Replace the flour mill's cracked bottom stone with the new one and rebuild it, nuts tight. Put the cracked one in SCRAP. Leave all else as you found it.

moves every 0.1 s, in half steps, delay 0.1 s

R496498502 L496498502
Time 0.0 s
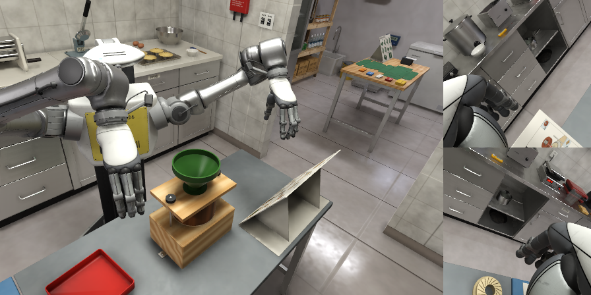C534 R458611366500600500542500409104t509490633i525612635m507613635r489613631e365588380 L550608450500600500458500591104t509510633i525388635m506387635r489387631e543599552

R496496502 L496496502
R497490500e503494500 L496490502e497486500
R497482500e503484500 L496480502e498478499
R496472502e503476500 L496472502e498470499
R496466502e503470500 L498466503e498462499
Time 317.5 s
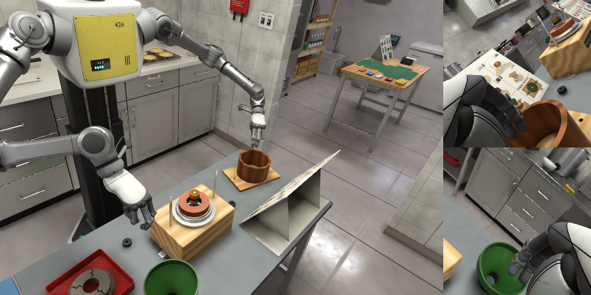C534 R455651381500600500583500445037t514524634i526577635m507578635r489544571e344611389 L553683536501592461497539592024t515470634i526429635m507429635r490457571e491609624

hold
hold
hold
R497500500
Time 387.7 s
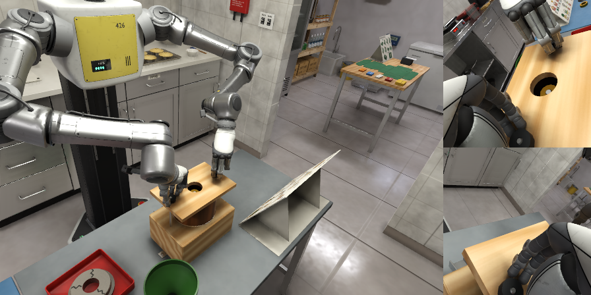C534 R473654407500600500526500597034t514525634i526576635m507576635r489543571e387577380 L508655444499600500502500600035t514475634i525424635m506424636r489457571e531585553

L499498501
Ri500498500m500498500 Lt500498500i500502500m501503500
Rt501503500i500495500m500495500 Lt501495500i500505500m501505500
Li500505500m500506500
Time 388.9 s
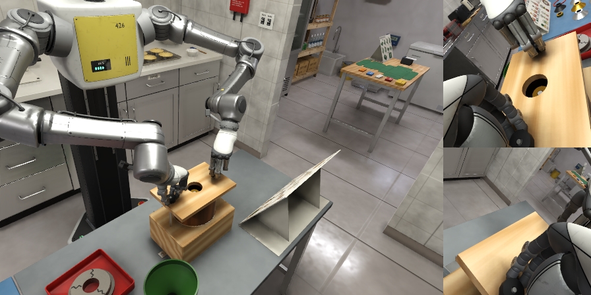C534 R473654407499600500546500589023t515530634i526570635m506570635r489543569e382576378 L507655444500600500524500597023t515469634i525430635m506430635r489457568e532578551

R496498501499558499500t503531488i497484495m499485494r500500497e469480491 L500498503500556500500t503467486r500500497
R496498501501558499500t503531488r500501497 L501498501500556500500t503467487r500499497
R496498501501558499500t503530488m499484493r500501497 L499498501501558499500t503468487r500499497
R497498503499558499500t503530488r500501497 L499498501501560499500t503468487
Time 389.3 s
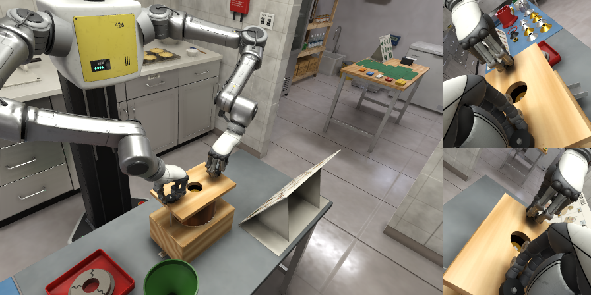C534 R473654407499600500578501563023t515531633i527569635m507570635r489544565e374572376 L508655444500600499560501580022t516468634i526429635m507430635r489456564e533567542

R497498503499558499500t503530488r500501497 L499498501503560500500t503468487r500499498
R497498503500558497500t503530488r500501498 L497498500501558501500t503468487
R497498503500558497500t503530488r500501499 L497498500500558500500t503468487r500499499
R497498503499556499500t503530488i496486495r500502499 L496498501501556499500t503467487r499498499e483514444
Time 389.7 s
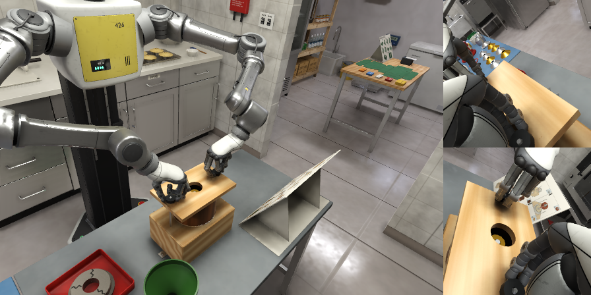C534 R473654407500600500596500527023t515531634i527568635m508571635r489545561e367579376 L508655444500600499587501550022t516468634i526429635m506430635r489455561e531573535

R499498501500544500500t503530488 L497498503501544499500t503467487
R497498500500530500500t503530488 L497498506501530499500t503467487m500514494
R499498501499524499500t503530488 L497498508501522499500t503467486i497520493m500512494
R499498501497522500500t503530488 L497498508501522499500t503467486
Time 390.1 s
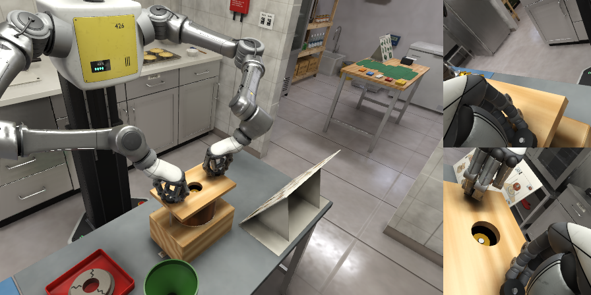C534 R473654407500600501600500498023t515531633i526568635m508571635r489547560e365589378 L508655443499600499598501522021t516468634i526428636m506433635r488453560e529575527

R497498500497522500500t503531488 L497498508503522500500t503467487
R497498503500500500500t503530488i498487495m498482492 L497498503500500500500t502467487
Rt503530488m498481492 Lt502467487
Rt503529489i498488496 Lt502467486m500511495
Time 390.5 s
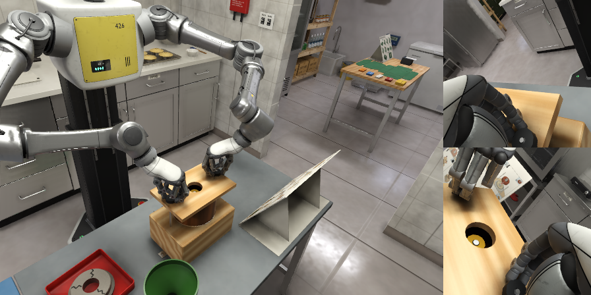C534 R473654408500600501599500489022t516531633i526567635m507572635r489547560e365592379 L508655442499600499599501514021t515468634i525428636m506433634r488453560e528576525

Rt503529489 Lt502467486
Rt503529489 Lt502467486
Rt503529489 Lt502467486
Rt502529489 Lt502467487
R499498501499502501500t502529489 Lt502467487
R499498501497506500500t502529489 Lt502467487
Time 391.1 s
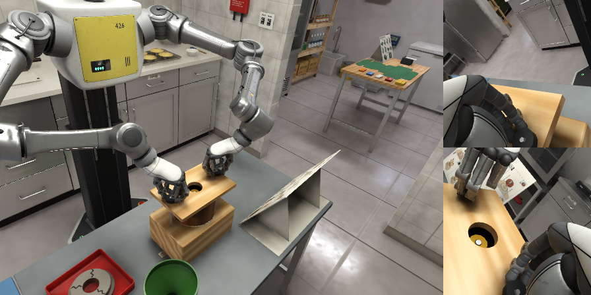C534 R473654408500600501600500491021t516532633i526567635m506572635r489547560e365592379 L508655442499600498599501516021t516468634i525428636m506433634r488453560e528576526

R497498500497508500500t502529489 Lt502467487
R497498500500522500500t502529489 Lt502467487
R499498499500544500500t502529489 Lt501467487
R497496497500558500500t502529488i497489496 Lt501467487
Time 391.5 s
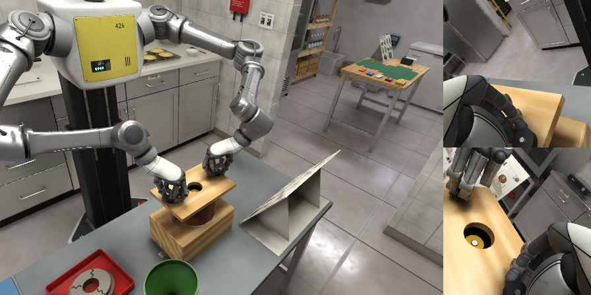C534 R473654408500600500598500480021t516532633i526566634m506572635r489547560e365594380 L508655442499600498599501516021t516468634i525428636m506433635r488453560e528576526

R497498497499562501500t502530488i498491496e532538519 Lt501467487
R496498496499552501500t503532488i497488496m499476490 Lt501467487
R493498493497538500500t502530488i498490497m499475489 Lt501467486
R490498490497528500500t502530489m498474489 Lt501468486
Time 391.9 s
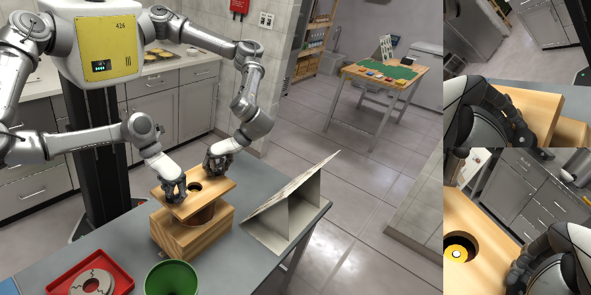C534 R474654409501600501584500445018t516534633i525562634m508573636r489547560e370602384 L508655443499600498599501516021t516468634i525428636m506433635r488453560e528576526

R490498490499524501500t502530488i498492497 Lt501468486i497522492
R490498490499524501500t502530488i498493497 Lt501468487
R489498488499524501500t502529488m497473488 Lt501468487m500511495
R488498487497524503500t503529488i498490496m498477491 Lt500468487
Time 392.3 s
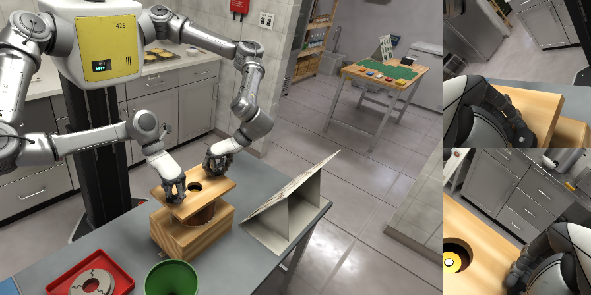C534 R475654409501600500574499433015t516536633i525560633m507574636r489547560e373605386 L508655443499600498599502516021t516468633i525428636m506433635r488453560e528576526

R485498487497524503500t503528488 Lt500468487
R486498488499524501500t503530488i498489496m502476491 Lt500468487
R486498488499524501500t503530487m500475490 Lt500468487
R485498487500524503500t503530488m499474490e517504506 Lt500468487
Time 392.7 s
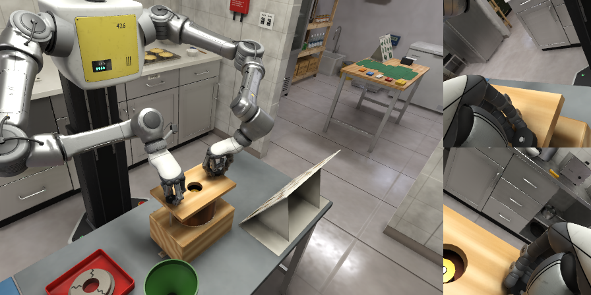C534 R475654409501600500564499423014t516537633i525559633m507574637r489547560e377608388 L508655443499600498599502516021t516468633i525428636m506433635r488453560e528576526

R485498487500524503500t503530487e517502506 Lt500468487
R485498487499518501500t503529487 Lt500468487m500511496
R483500488499510501500t503530487 Lt499468487
Rt503530487 Lt499469487
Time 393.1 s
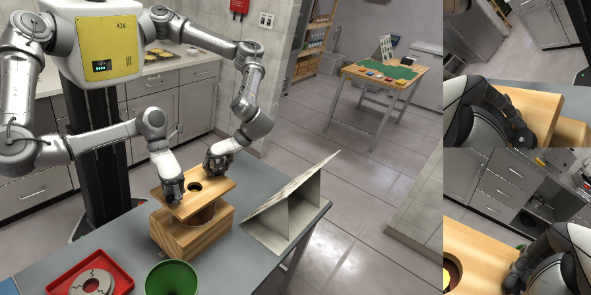C534 R475654409501600500554500416014t516537633i526559634m509574637r489547560e380610390 L508655443499600498599502516021t516468633i525427636m506432635r488453560e528576526

Rt503530487 Lt499468487
R494498500500500500500t503530487 L494496500500500500500t499469487
Rt503530487 Lt499469487
R492498497t503529487 Lt499468487
Rt503529487m497473489 Lt499468487
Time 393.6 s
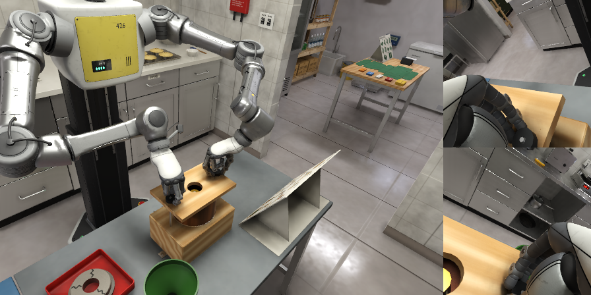C534 R475654409501600500554499416012t516537633i525557633m509575637r489547560e380610390 L508655442498600498599502516021t516468633i525428636m506433635r488453560e528576526

Rt503529487i498492496 Lt499467487
R494498500500500500500t503529487 L496498501500500500500t498468487
Rt503529487 Lt498468487
R494498500t503529487i498493497 Lt498468487
Rt503529487 Lt498468487
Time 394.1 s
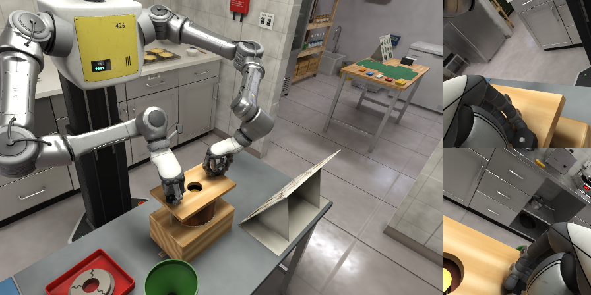C534 R475654409502600500555499416012t517538633i525556633m509574637r489547560e380610391 L508655443498600498599502517021t516468633i525428635m506433635r488453560e528576526

R497498500500500500500t502529487 L496498501500500500500t498468487
Rt502529487 Lt498468487
R494498500t502529487i499494498m497472489 Lt498468487
Rt501526488i499495498m498472488 Lt498468487
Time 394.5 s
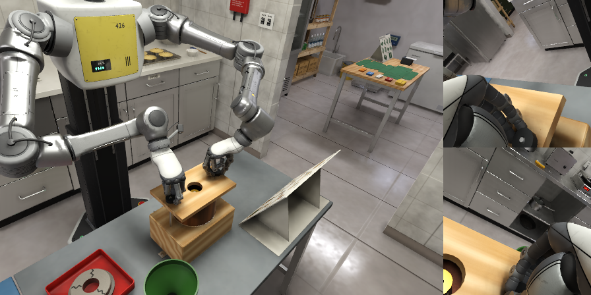C534 R476654410502600499555498416006t517541632i523553631m508574638r489547560e381610391 L508655443498600498598503518021t516468633i525428635m506433635r488453560e528576526

Rt501525489i499494498 Lt497468487
Rt502525489i499493497 Lt497468487
Rt505524489i499494497m496474489 Lt498469488i498520493m500509496
R486502494500502503500t502511496i500497499m497488496 L496498501500504497500t498485495i499510497m500505498
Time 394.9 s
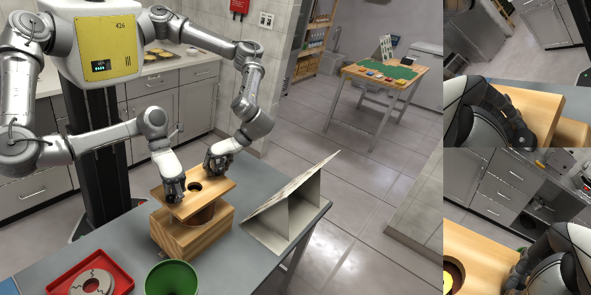C534 R476653410502600500555499417003t518543632i524553632m511571638r489547560e381610391 L508655443498600498598503518021t516468633i525428636m506433635r488453560e528576526

R479504487500506503500t500498500i500501500m499501500 L497496503502506496500t500501500i500501500m500501500
R476504484500506506500t500497500i500502500m500501500 Li500499500m500499500
Ri500502500m499501500 Lt500501500
Rt500498500i500502500m499499499 L497488503t500501500
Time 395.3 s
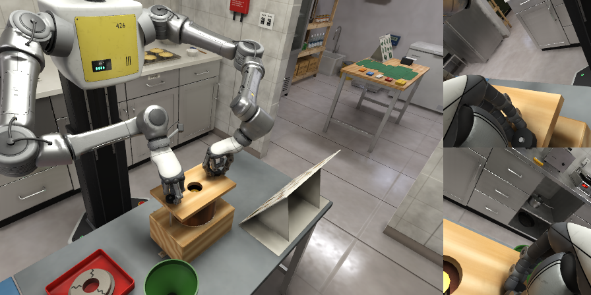C534 R475653409501600500553500415008t517541631i524555632m511576639r489547560e381610391 L508654443499600498599501516026t515470634i525425636m505430636r488453560e528576526

R483508488499502501500t500498500i500502500m499499499 L496474501t500501500i500500499m501500499
R483498488t499493501i500508501m499502498r500499501 L497460500t499505500i500496500m501496499r500501501
R483484488t497485503i501518503m498503497r500498505 L496450498t499508500i500492499m501491498r500502505
R486466485t496480503i500524503m498503496r500499505 L499448501500498500500t498510500i500490500m500488500r500501505
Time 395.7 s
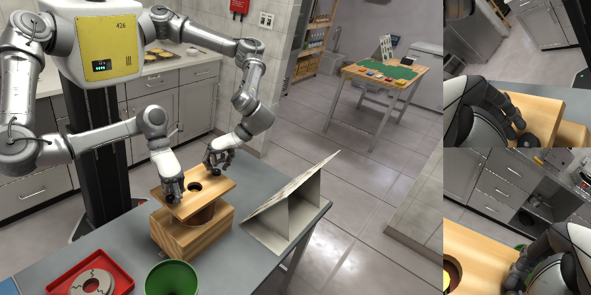C534 R475653410501600501553500415014t517538631i525557632m510579638r489546561e380610390 L509649444499600498599501515031t515473634i525423636m506427635r488454561e529574527

R488450484t498489502i500526503m497500497r500499506 L504448507501492499500t498510500i501490500m500488500r501501506e508468517
R493454493t499497500i499509501m498498499r500499506 L521462519501484499500t498511500i501490500m500489500r501501505e510472529
R499458490496500498500i500498501m499497501 L541484538500478500500t498511500i501490500m500489500r500501505e513484546
R497480473492498497500t500501500r500499503 L561512556501470501500r500501504
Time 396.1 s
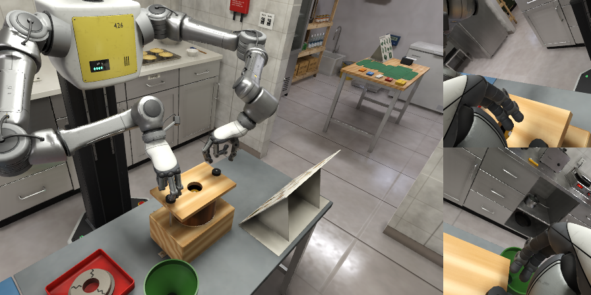C534 R472644406501600500552499415040t514524634i525582635m507579634r489544569e380606388 L511640445500600499597500523059t513486634i526410635m507412635r489455568e531567531

R493510452489494494500r500499502 L574534567501460501500i500498500r500501502
R487546430486490491500e444500487 L577544567500458500500
R483572417482488487500e432510492 L573542563501460499500
R480588414478488482500e428522502 L556532551501470499500
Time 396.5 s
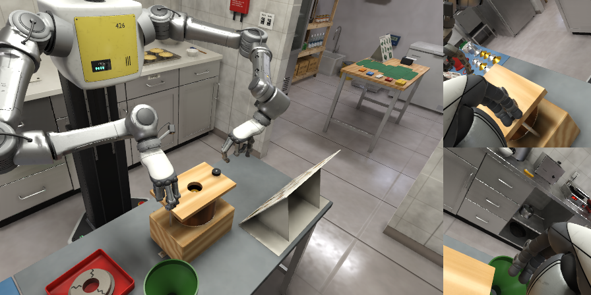C534 R472649395505599491556489418037t514524634i525577636m507577635r489543571e373605386 L527647459500600499587500549069t512492634i526406635m506406635r489456571e533568547

R480596417477486481500e432534512 L541518538501482499500
R482600429478486482500e444542519 L525508523500492500500
R485604443481488482500e458548526 L510502510500496500500
R488592461486492485500e475544526
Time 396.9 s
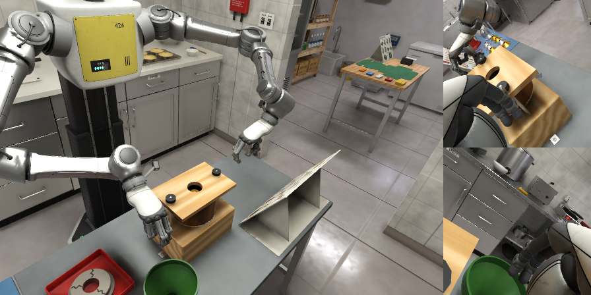C534 R469668377518596477561470427037t514524634i525577636m507577635r489543571e360610387 L535651466500600500581500559069t512492634i526406635m506406635r489457571e534569555

R491570481492494491500
R495540494
R496518501
hold
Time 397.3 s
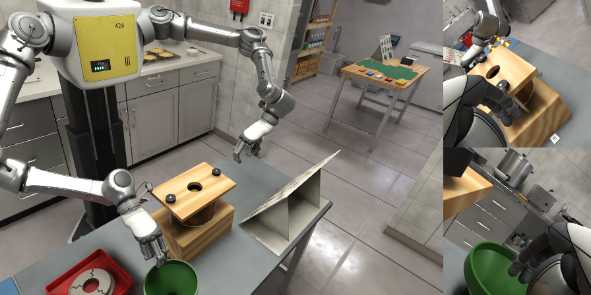C534 R468681373523593472562464430037t514524634i525577636m507577635r489543571e356617392 L535651466500600500580500559069t512492634i526406635m506406635r489457571e534569556

R500498503
hold
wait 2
R499496499 L494498500
hold
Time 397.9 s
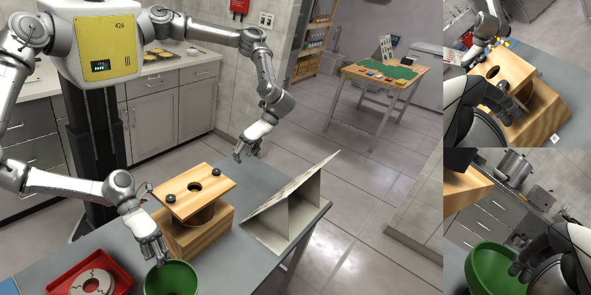C534 R468681373524593472562464430037t514524634i525577636m507577635r489543571e356618392 L535651466500600500580500559069t512492634i526406635m506406635r489457571e534569556

L497498500
hold
hold
R500510503t500501500i500497500m500498500
R501522504t501504501i500494500m500495500
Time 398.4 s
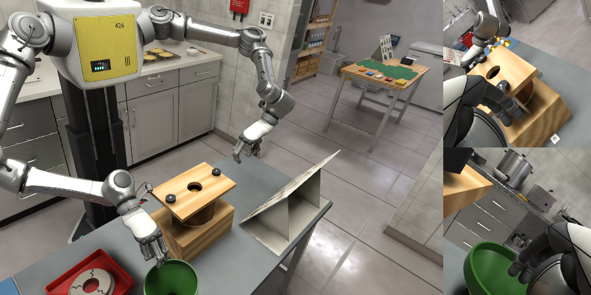C534 R468681373524593472562464430037t514524634i525577636m507577635r489543571e356618392 L535651466500600500580500559069t512492634i526406635m506406635r489457571e534569556

R500530503i500494500m500495500
R499532501t501504500m500495500
R497526500t500504499i500497499m500498499
R499524501t501513497i500493498m500494498r500500498
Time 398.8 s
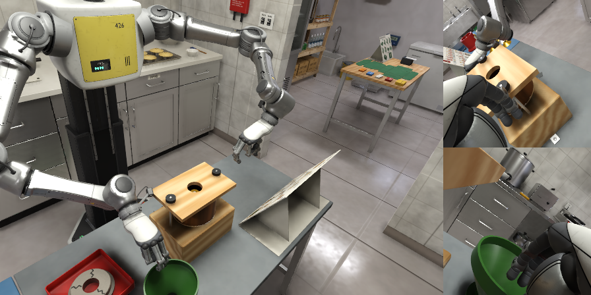C534 R469686373524593474562464430027t515528635i525571636m507572635r489543571e357620394 L535651466500600500580500559069t512492634i526406635m506406635r489457571e534569556

R500514503t500501500i500499500m500499500r501500500
Rt500506498i500498499m500497499r500500499
Rt499495501i500504501m500502501r500500501
Rm500502501
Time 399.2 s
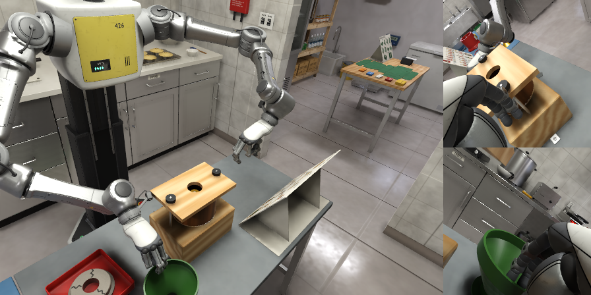C534 R469690373525593474563464431017t516535633i525567635m507568634r490543571e357622395 L535651465500600500580500559069t512492634i526406635m506406635r489457571e534569555

Rt499497501i500501501m500501501
Rt500503501i500496500m500496500
Ri500495500m500495500
Rt501504500i500495500m500495500
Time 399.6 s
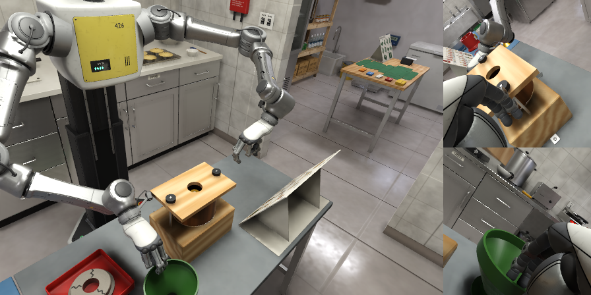C534 R468690373525593474563464431019t516533634i525568635m507568635r489543571e357622395 L535651465500600500580500559069t512492634i526406635m506406635r489457571e534569556

Rt501505500i500495500m500495500
Rt501505500i500495500m500495500
Ri500495500m500499500
Rt501504500i500495500m500501500
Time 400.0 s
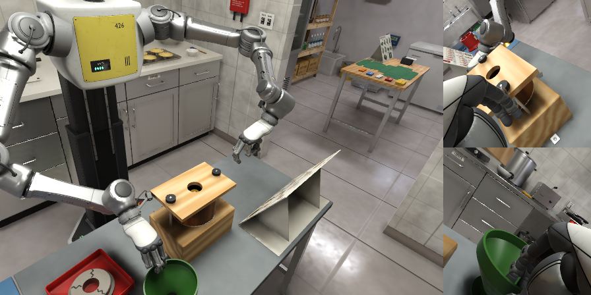C534 R469690373525593474563464431007t517539634i525562636m507562636r489543571e357622395 L535651465500600500580500559069t512492634i526406635m506406635r489457571e534569556

Rt501504500i500494500m500502500
Rt501505500i500499500
Rt502516494i498491496m499492496r500500499
Rt504532484i496483491m499483492r500500497
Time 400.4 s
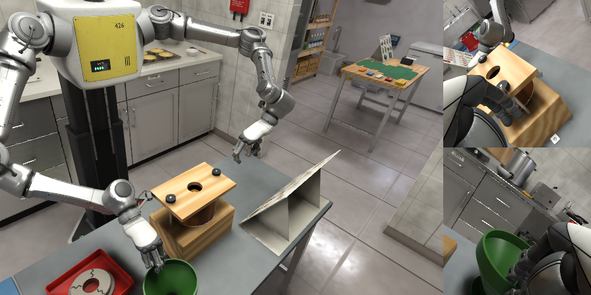C534 R469690373525593474563464431003t517542635i526559637m507563636r489543571e357622395 L535651465500600500580500559069t512492634i526406635m506406635r489457571e534569556

R500498503t506541474i494475487m499478488
Rt505540475r500500497
Rt505540475i492475487r500500497
Rt505540476i493474487r500500497
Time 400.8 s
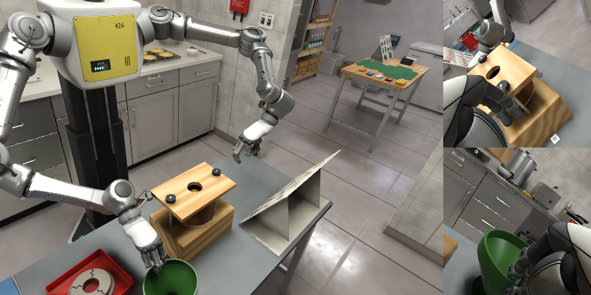C534 R469690373525594474563465431000t518545633i526559636m505560634r489543568e357622395 L535651465500600500580500559069t512492634i526406635m506406635r489457571e534569556

Rt505540476m500481489r500500497
R499494501t505540476r500501497
R499472501t505540475r500501497e507488490
R500444503496500498500t505540475r500501497e502472479
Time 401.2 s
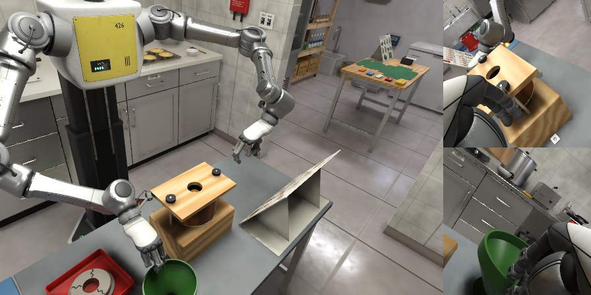C534 R469690373525593474563464431000t518545633i527558636m507560634r489544564e357622395 L535651465500600500580500559069t512492634i526406635m506406635r489457571e534569556

R504418504497492500500t505540476r500501498
R506404503499480501500t505540476i492474486
R514392506500468500500t505540476m497480488r500502499e484422454
R524382508500460500500t505540476e492406450
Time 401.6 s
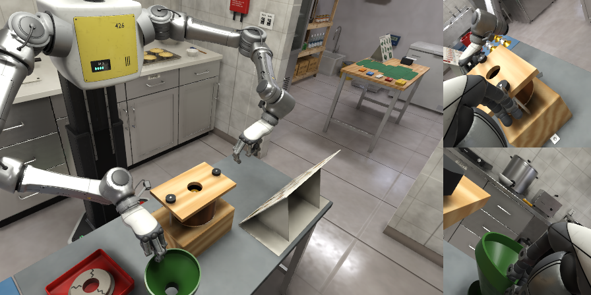C534 R469676374526593475567464435000t518545633i527558636m508560635r489545561e355613389 L535651466500600500580500559069t512492634i526406635m506406635r489457571e534569556

R536380512500454500500t505540476e503400453
R545384518500452500500t505539476e517400459
R553388527501454499500t505539476e532406467
R560392537501458499500t505539476e546406473
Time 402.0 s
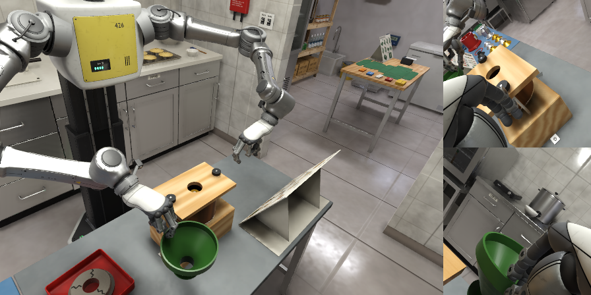C534 R477652376532593484584464459000t518545633i526558636m508560635r489547560e354593380 L535651465500600500580500559069t512492634i526406635m506406635r489457571e534569556

R565398546501462499500t505539476e559412481
R565404554501466499500t505539476e563416488
R556414571501472499500t505539476e564428495
R541422582500476500500t505539476
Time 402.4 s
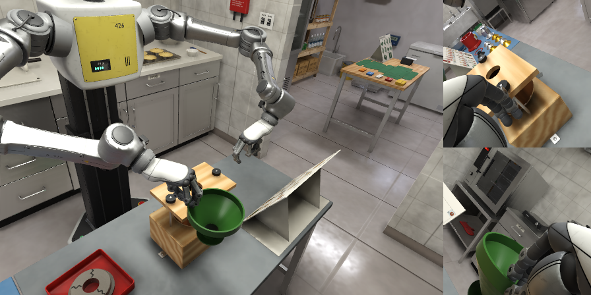C534 R490632386535594494592465484000t518545633i526558636m508560635r489547560e364575375 L535651465500600500580500559069t512492634i526406635m506406635r489457571e534569556

R514438591500480500500t505539477
R486452596501486499500t505539477
R453470596501488499500t505539477
R428484593501490499500t505539477e469502496
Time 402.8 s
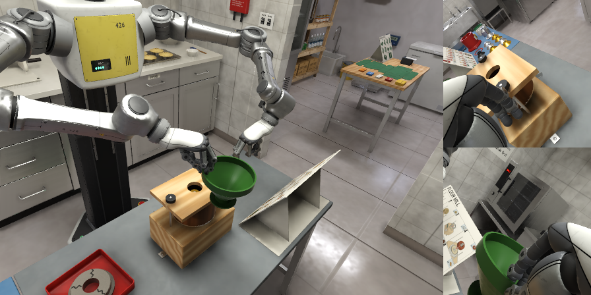C534 R495620404535594499594465497000t518545633i526558636m508560635r489547560e371565375 L535651466500600500580500559069t512492634i526406635m506406635r489457571e534569556

R411502581500492500500t505539477e455512496
R409516566t505539477e451522497
R428528546t505539477
R451536527501498499500t505539477
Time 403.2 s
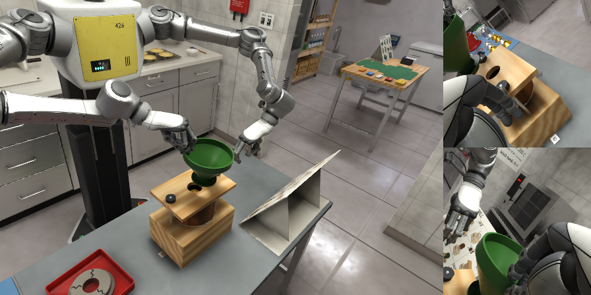C534 R478619422535594501594465502000t518545633i526558636m508560635r489547560e363567374 L535651466500600500580500559069t512492634i526406635m506406635r489457571e534569556

R476536512t505539477
R490528504t505539477
R497516500t505539477
Rt505539477
